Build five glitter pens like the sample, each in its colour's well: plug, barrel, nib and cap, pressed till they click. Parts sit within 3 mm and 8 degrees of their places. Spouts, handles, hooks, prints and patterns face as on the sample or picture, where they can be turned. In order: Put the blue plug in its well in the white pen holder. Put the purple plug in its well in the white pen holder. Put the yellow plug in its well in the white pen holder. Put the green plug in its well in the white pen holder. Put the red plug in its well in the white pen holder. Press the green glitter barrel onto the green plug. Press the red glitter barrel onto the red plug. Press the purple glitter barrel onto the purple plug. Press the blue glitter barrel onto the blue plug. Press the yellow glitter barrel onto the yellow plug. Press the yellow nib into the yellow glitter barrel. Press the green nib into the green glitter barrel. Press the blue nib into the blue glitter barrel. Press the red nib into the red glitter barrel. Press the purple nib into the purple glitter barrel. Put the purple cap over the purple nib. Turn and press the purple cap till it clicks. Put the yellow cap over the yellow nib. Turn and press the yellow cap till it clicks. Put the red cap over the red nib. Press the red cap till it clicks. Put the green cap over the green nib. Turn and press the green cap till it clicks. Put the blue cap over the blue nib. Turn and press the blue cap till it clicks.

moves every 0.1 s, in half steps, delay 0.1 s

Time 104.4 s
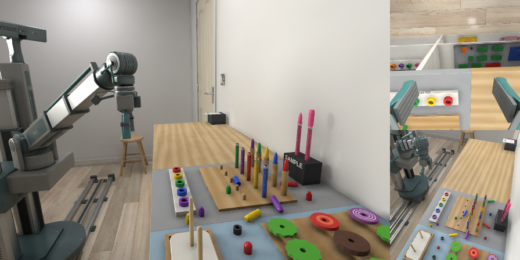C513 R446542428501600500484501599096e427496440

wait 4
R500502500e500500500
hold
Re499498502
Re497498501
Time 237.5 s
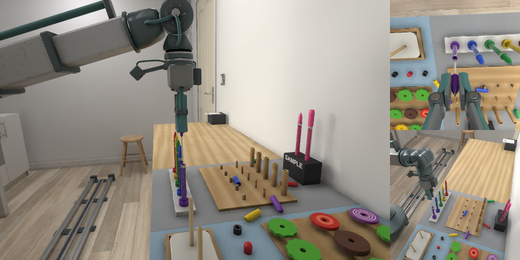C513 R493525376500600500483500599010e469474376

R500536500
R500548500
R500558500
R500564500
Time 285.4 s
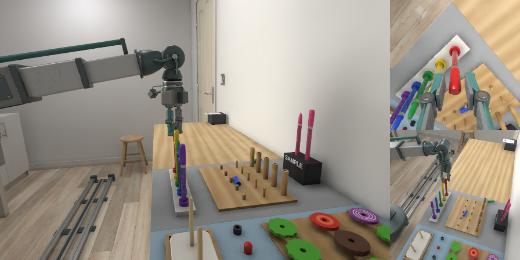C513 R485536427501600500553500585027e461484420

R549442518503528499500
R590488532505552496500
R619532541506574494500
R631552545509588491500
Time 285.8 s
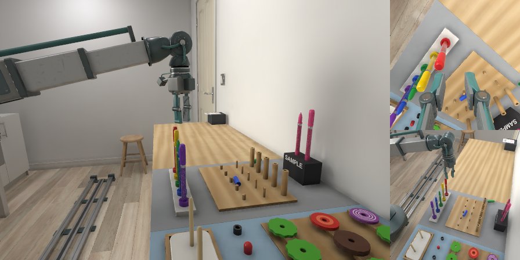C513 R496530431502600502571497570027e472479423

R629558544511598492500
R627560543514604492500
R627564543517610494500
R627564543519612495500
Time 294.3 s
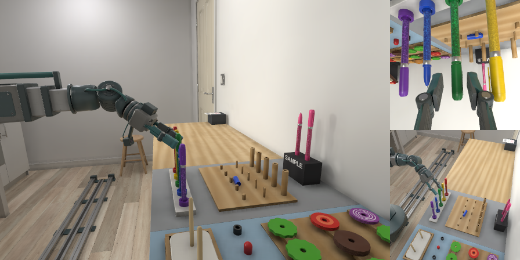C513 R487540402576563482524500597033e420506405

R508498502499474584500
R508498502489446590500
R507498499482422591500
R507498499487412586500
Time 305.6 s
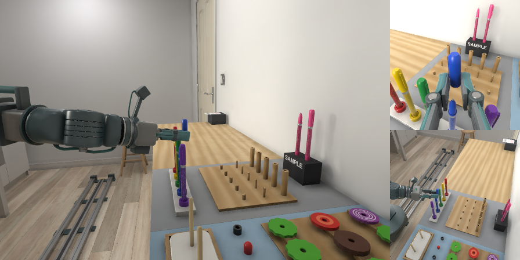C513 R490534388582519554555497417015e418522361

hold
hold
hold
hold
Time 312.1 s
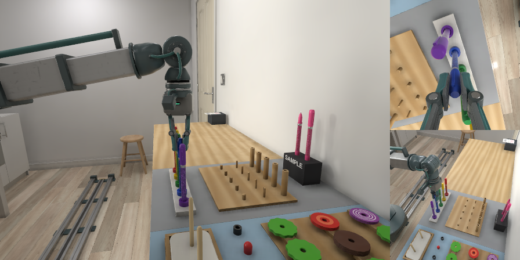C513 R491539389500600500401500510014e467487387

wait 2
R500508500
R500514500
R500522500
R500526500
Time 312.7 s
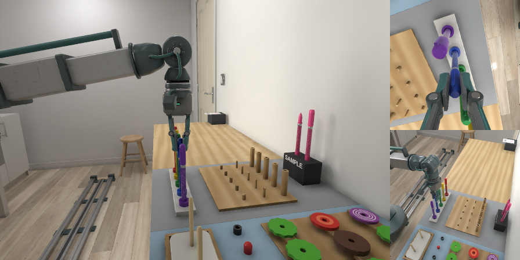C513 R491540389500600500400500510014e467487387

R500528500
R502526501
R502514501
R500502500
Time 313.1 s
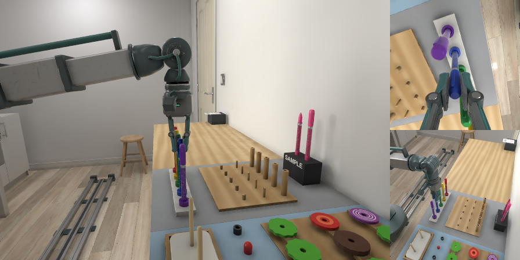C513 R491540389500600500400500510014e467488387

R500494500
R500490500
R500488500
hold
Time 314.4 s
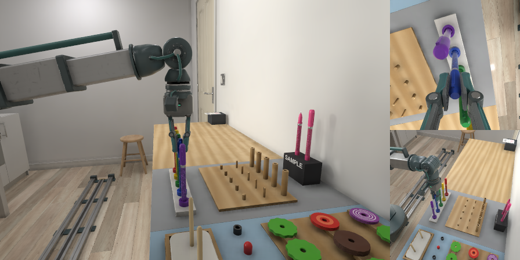C513 R491540389500600500400500506020e467488387

hold
hold
R500498500
R500484500
R500464500500500500533
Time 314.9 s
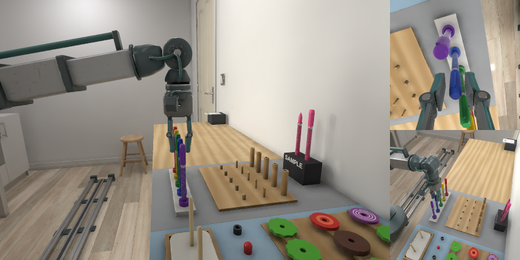C513 R491540389500600500400500506027e467487387

R498428499
R489402499
R456400492
R416416486
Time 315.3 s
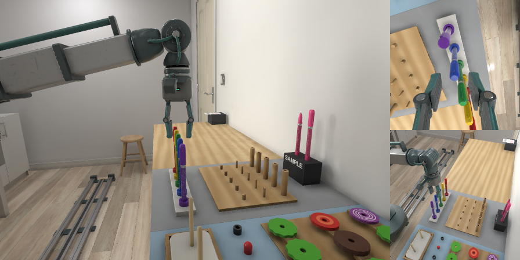C513 R490526389500600500400500506050e465475387

R384444482
R375468479
R395488483
R423498487500500500500
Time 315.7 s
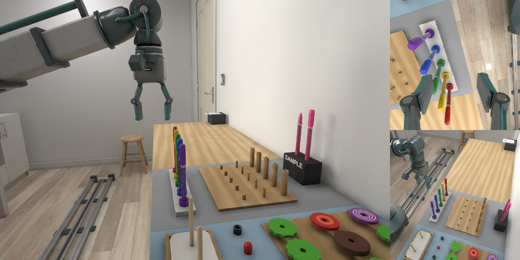C513 R471519386500600500400500506060e447470384

R458502493
hold
hold
hold
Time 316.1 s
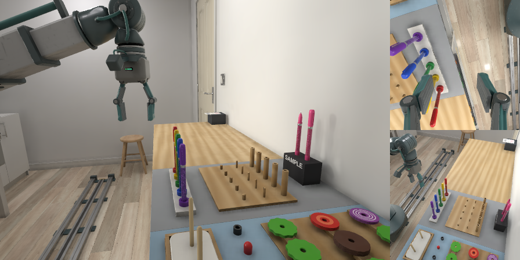C513 R465519385500600500400500506060e441470383

hold
hold
hold
hold
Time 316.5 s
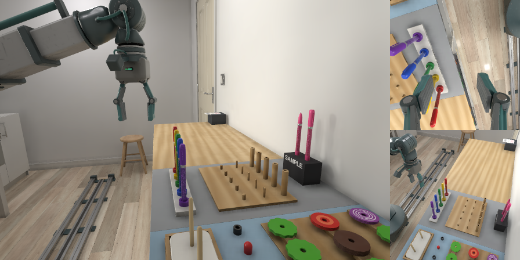C513 R465519385500600500400500506060e442470383

hold
hold
hold
hold
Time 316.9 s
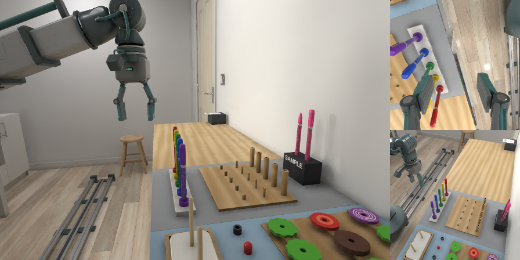C513 R465519385500600500400500506060e442470383

done
